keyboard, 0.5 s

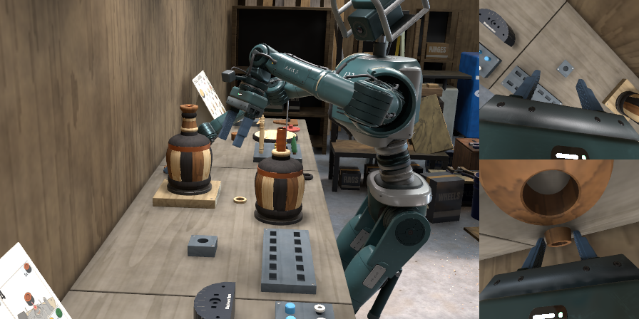R -254 616 2037, -68 71 18, -24 1 -97, 55. L -15 320 1315, -38 91 -18, -44 0 90, 71. Base. Camera 634, 1 27 96, 100 -2 0

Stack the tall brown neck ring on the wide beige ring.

R> d1 r12 s1 x17
